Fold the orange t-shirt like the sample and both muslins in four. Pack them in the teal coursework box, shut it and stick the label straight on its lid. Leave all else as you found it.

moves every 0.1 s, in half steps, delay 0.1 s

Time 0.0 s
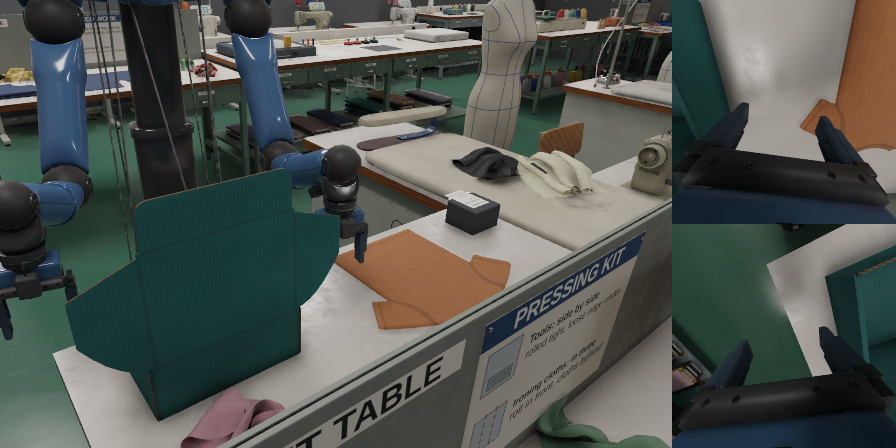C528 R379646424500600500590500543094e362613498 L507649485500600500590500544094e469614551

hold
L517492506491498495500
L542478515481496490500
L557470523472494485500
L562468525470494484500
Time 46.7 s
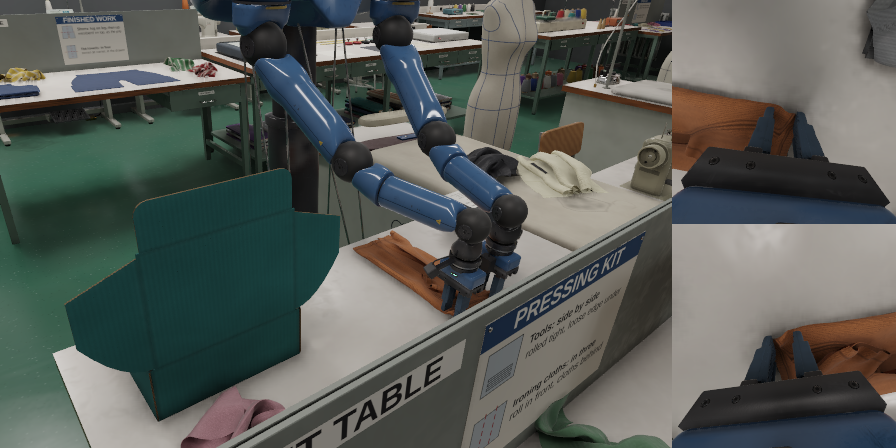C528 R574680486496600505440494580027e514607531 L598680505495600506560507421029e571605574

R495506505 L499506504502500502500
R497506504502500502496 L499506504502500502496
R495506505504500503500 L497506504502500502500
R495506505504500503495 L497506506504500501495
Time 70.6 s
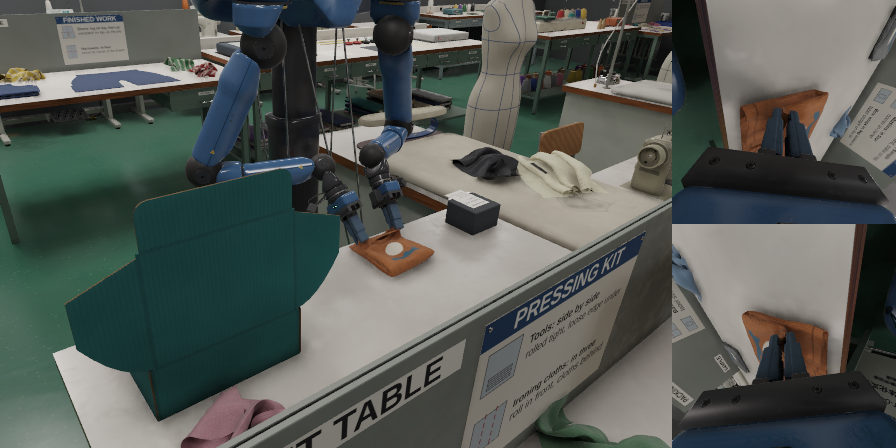C528 R525672551549573452456568558009e416629568 L550672571532573440544432441010e560628681

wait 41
R500500500500500500510 L500500500500500500510
L500498500
hold
hold
R500498500500500502500
R496500502504500503500 L497502504504500503500
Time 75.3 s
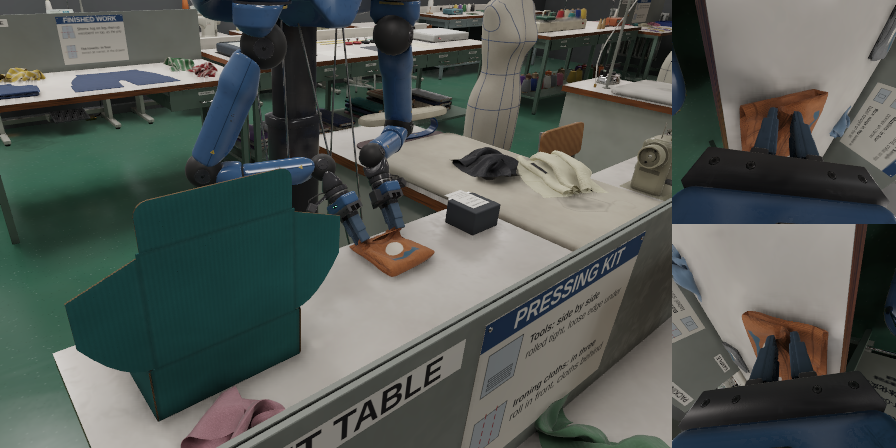C528 R525672551549573452456568558019e416629569 L550672571532573440544432441020e560628681

R495502507509500507500 L493502509509500507500
R493504511511500509500 L493502509511498509500
R494502513511500509500 L493502511511500509500
R488502514511500509500 L490502513511500509500
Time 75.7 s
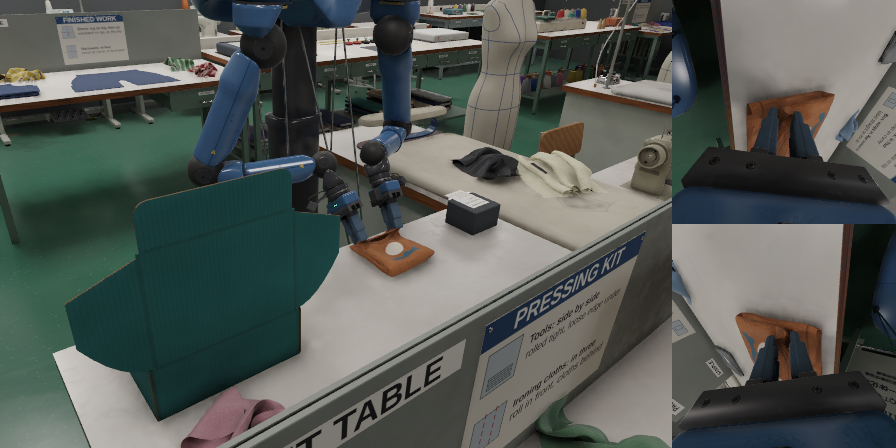C528 R523672553545578457453562563019e417630570 L549672573529578445548438437020e558629681

R486502518513500508500 L486504518513500508500
R484502520513500510500 L484502520513500510500
R484502520513500510500 L484500520513500510500
R486500518511500509500 L486498518511500507500
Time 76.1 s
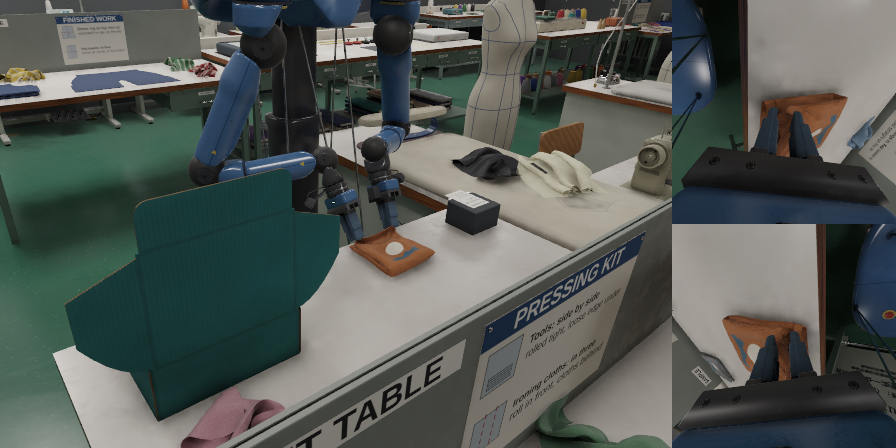C528 R520672557540585465449552568019e418630571 L546673577523585453552448432020e557629681

R488496516507500505500 L488496516509500505500
R490494515507500505500 L488494516507500505500
R489490509507500505505 L494490513507500505505
R493468477502500502500 L524470501502500502500
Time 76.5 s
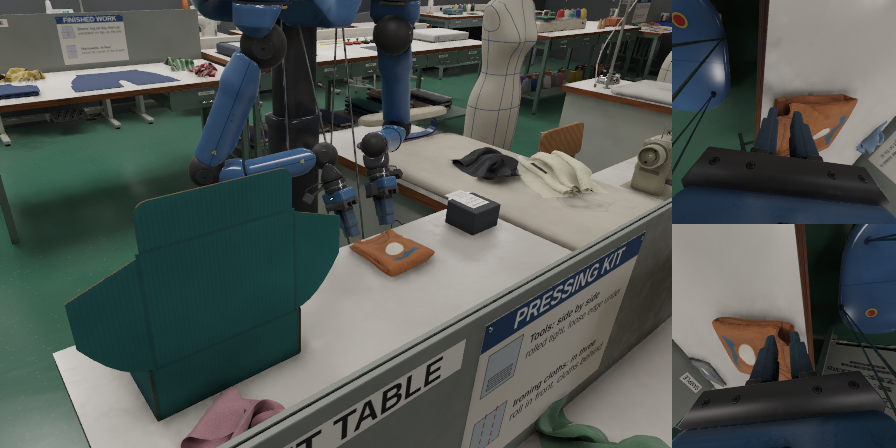C528 R518672560536589470446545571019e418630570 L543672580519589458554455429020e558629680

R497446442496500497510 L557446487496500497510
R499436428493500495500 L570436481493500495500
R499440432491500495500 L566440482493500495500
R500462456 L543462489
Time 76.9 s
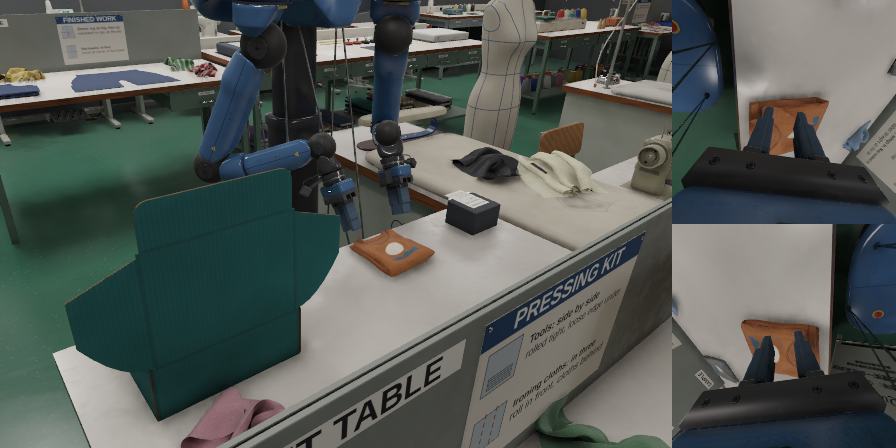C528 R517660549537587468447548570029e419630580 L555661578520587456553452430030e547630681

R502486484498500498500 L516488496498500498500
hold
hold
hold
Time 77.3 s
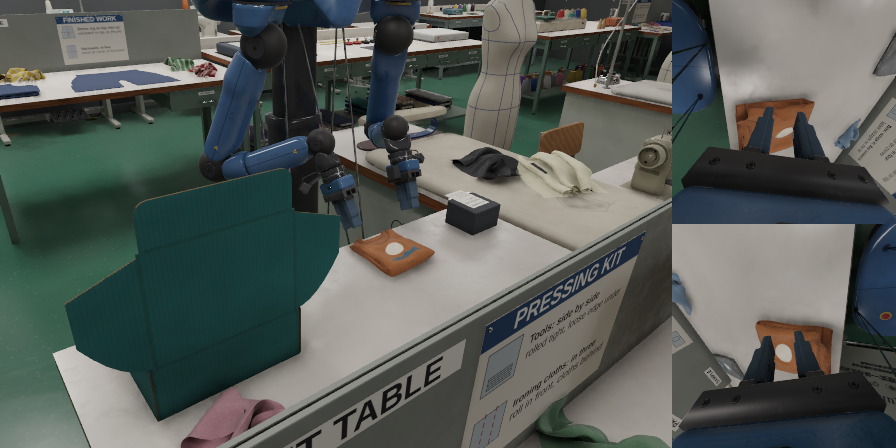C528 R517657545538586467448550569029e421631585 L559658577521586454552450431030e541631680

hold
hold
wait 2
R504502498508512499500 L501502496501488508500
R505504495516524496503 L503502492502476516503
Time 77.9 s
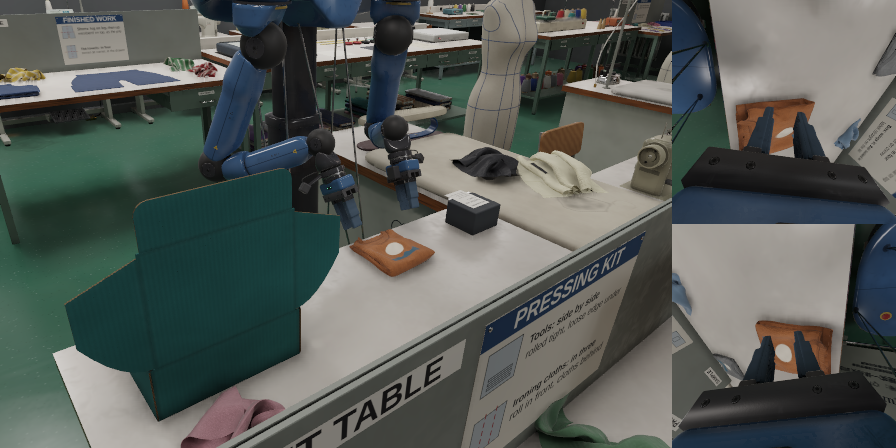C528 R517657545538586467448550569029e421631585 L559658577521586454552450431030e542630680

R507504493518528496500 L505504489500472518500
R509504491518526498504 L507504491500474518504
R507504493518526498500 L505504491502474518500
R507504495518528496500 L505502491502472518505
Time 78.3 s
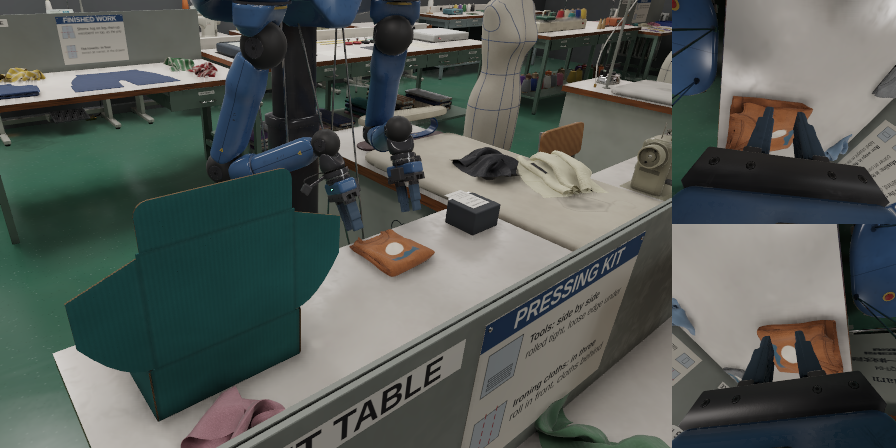C528 R519658543535589471463542583033e427634585 L560659575518589459570459442030e540633674

R507504495520528496500 L503504490500472518500
R507504493520526496503 L503504490500474518506
R509502493518526496500 L503504492502474518500
R509502493518526498500 L505502491502474518500
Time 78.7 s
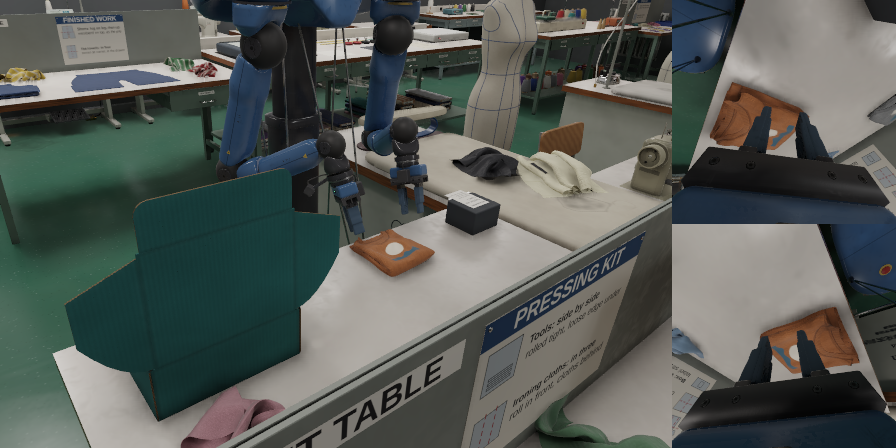C528 R520659542532592477483530594036e434636585 L560660573514592463586470458036e539635668

R509504495518526498500 L505504489502474520500
R507504495518528496503 L505504489500472518503
R509502495518526496500 L503502490500472518500
R507502493518526498500 L503502492502474518500
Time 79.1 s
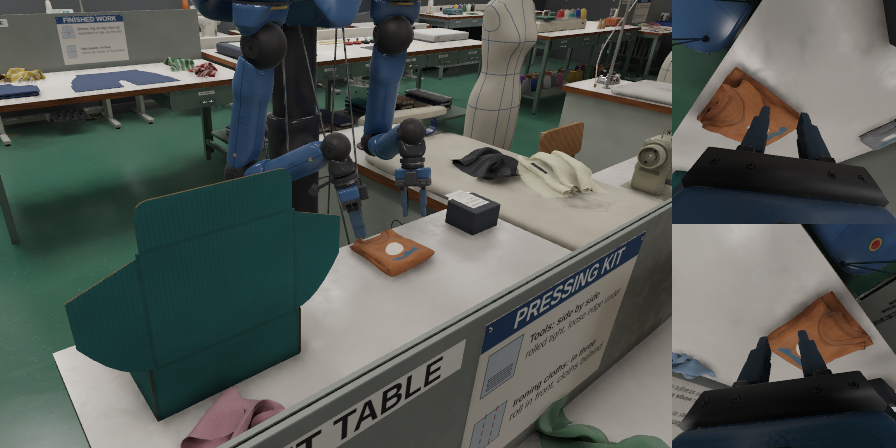C528 R522660541530594483504517599039e439637584 L562660571508594466596483477039e539637662

R509504493518526496500 L503502492502474518500
R509504495518528496500 L503502490500474518503
R509502495518528496500 L503504490500474518500
R509502495518526498503 L505504489502472518500
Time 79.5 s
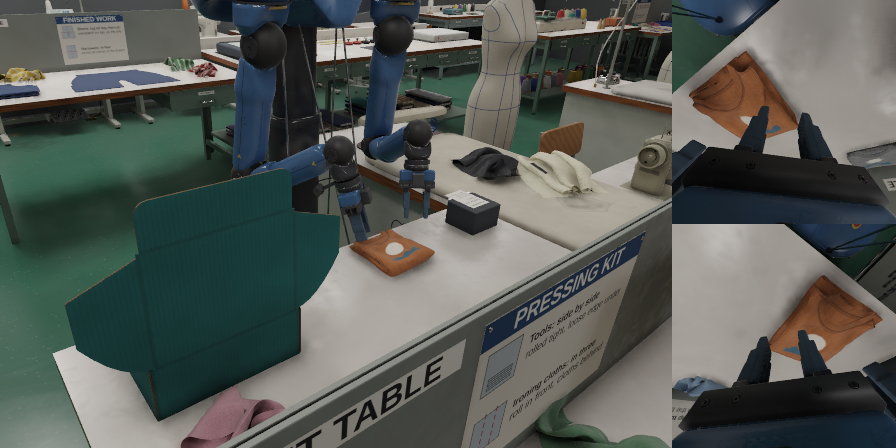C528 R524661539530595490524503597039e444638583 L562661569501595468600497497042e539638657

R510508497518526500500 L501508490504472518500
R512512499517526504500 L499512488508474515500
R512514500515526506500 L497514488510476513500
R512514500515526504500 L497514488510474513500
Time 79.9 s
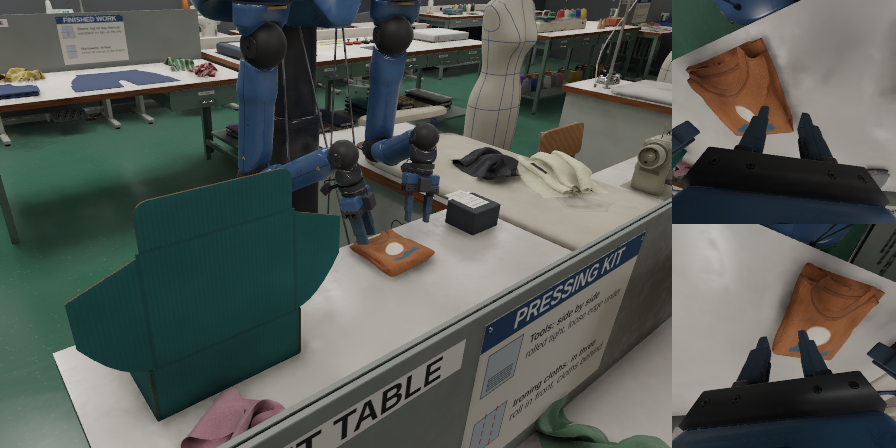C528 R527662539529596496544490589042e449639581 L562663566496596471598510518042e540639652

R512514500517526504500 L497514488510474515500
R512514500517526506500 L497514490508474515500
R512514502517524506500 L497514490508474513500
R512514502517526504500 L497514488510474513500
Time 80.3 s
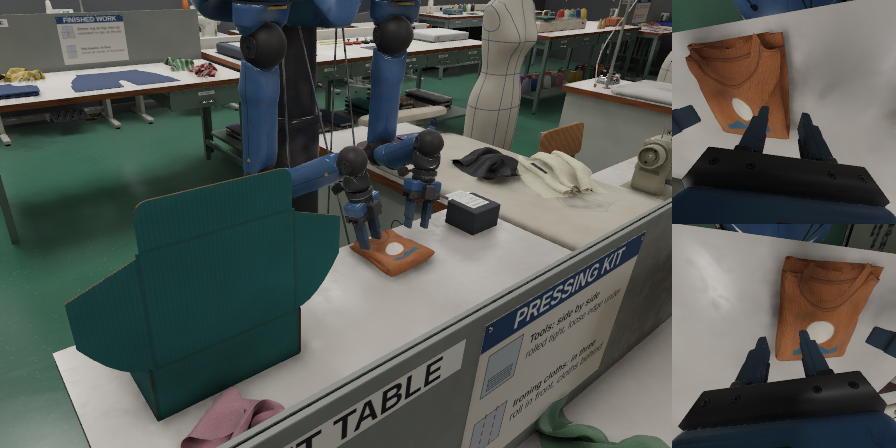C528 R529666539525597503561482577042e453639578 L562666564490597476591518537042e542639647

R512514500517526504500 L497512488510474515500
R512512500515524504500 L497512490508476513500
R508506501508514503500 L499508494505486507500
L500502498
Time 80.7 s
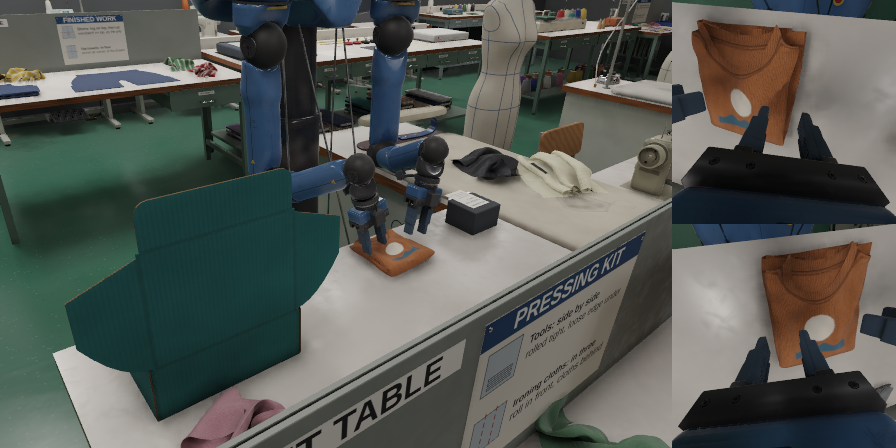C528 R532669539523597510575476561042e457640575 L561669561485597481580524556042e543640643

R500500500
hold
hold
hold
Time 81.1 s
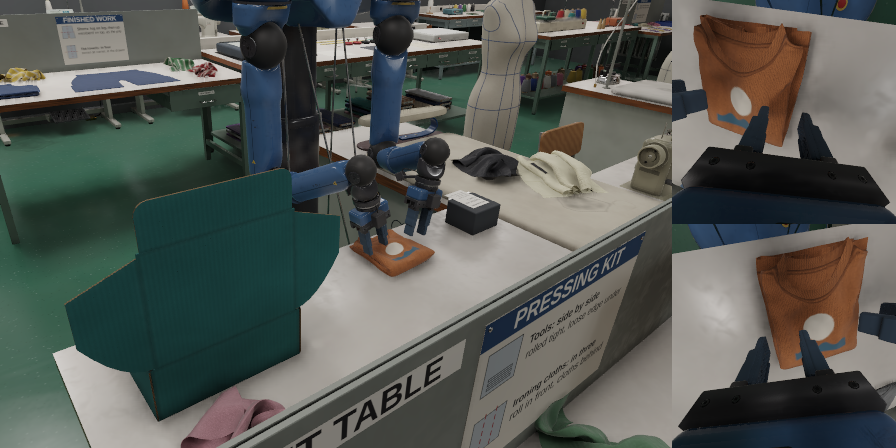C528 R533669539522597511576476560042e458640575 L561670561484597481578524557042e543640642

R498514502502500502500 L494514499502500502500
R499530506 L490530499502500504500
R499536508502500502500 L488536500502500504500
R499534506504500503500 L490534499502500502500
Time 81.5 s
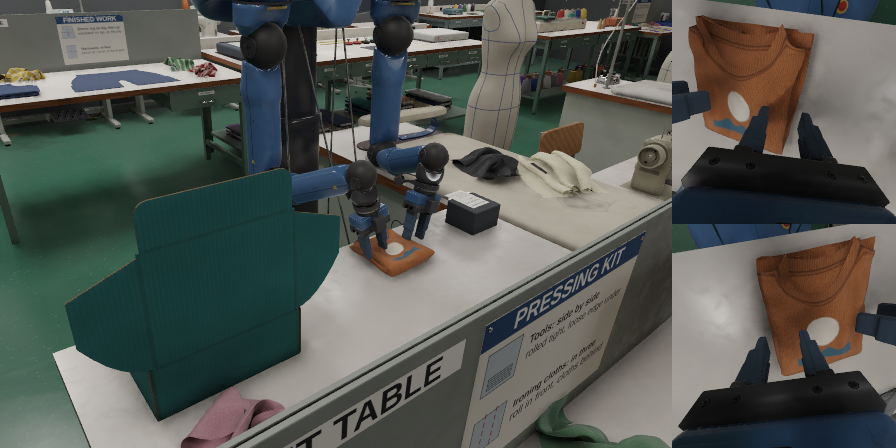C528 R532673540521597512577476560042e457640576 L560674561482597483578525558042e543640642

R499524504 L494524499
R500516500 L498516498
R500512500 L500512500
R500510500 L500510500
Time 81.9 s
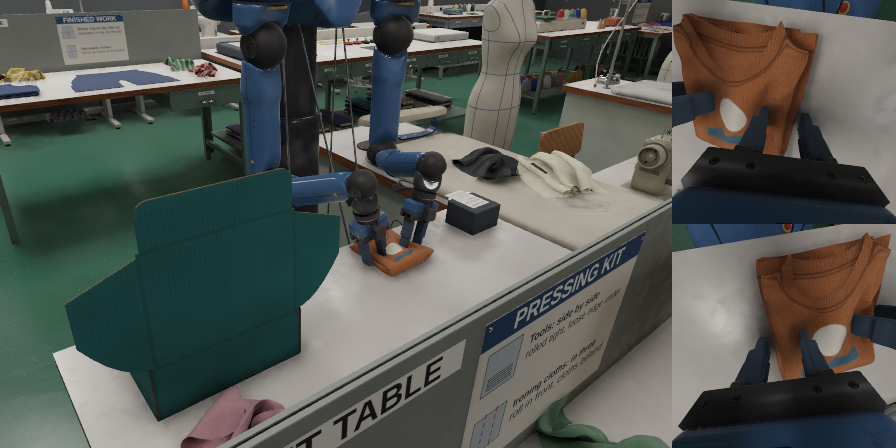C528 R532679540520597514577476559042e456640576 L558679560482597483578525558042e543640644

L500506500
R500502500500500500495 L500506500500500500496
R502502500500500498500 L498506498500500502500
R504502501501500496492 L496506499499500504492
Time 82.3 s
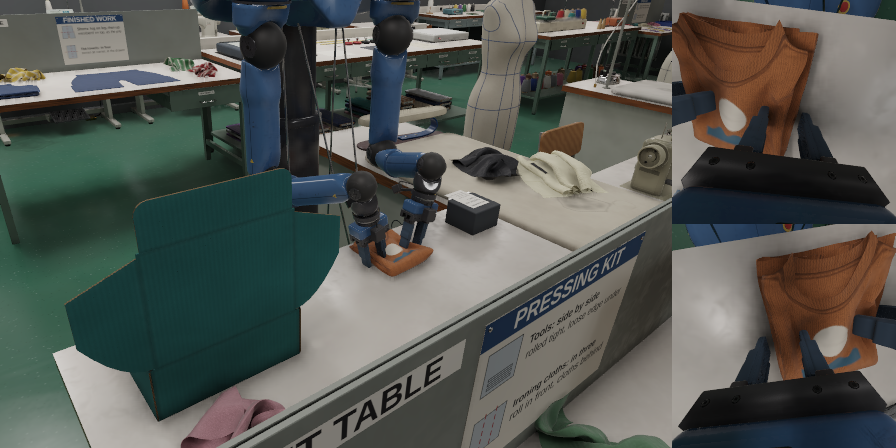C528 R532679541520597514577476559042e456640576 L558679561482597483578525558042e543640644

R504502503503500496500 L496504497
R504500503503500496495 L496504497497500504495
R504502503503500496500 L496504497497500504500
R504500501503500496496 L496504497497500504496
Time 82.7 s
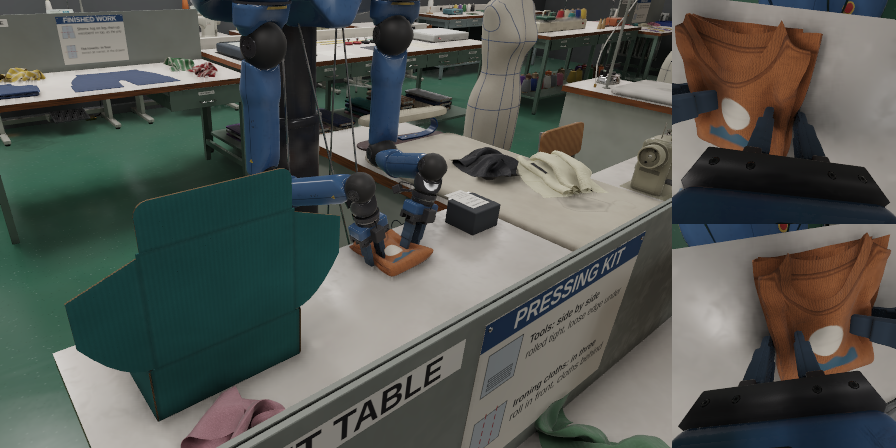C528 R533679541523596515576472559030e455640577 L558679560479596482577528557030e543640644

R504502503 L496506497
R504502503502500498496 L496506497499500504495
R504502503503500496500 L494506497497500504500
R504502501503500496496 L496506497497500504495
